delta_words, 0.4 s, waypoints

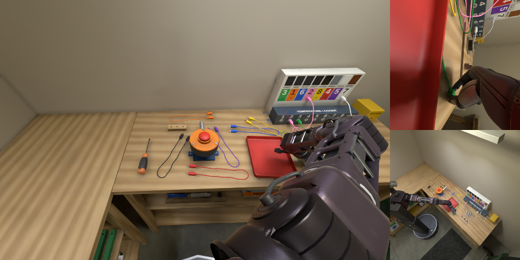R 507 620 362, 39 75 -54, 82 0 58, 2, tips 13 29 104, 13 50 105, 6 37 55, -8 33 50, -18 33 45. Base. Head -37 46. Camera 631, 0 72 69, 100 0 0

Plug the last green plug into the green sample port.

R up 54 close 2t502518493i503482493m500501497r500501498l500501498 B500500500
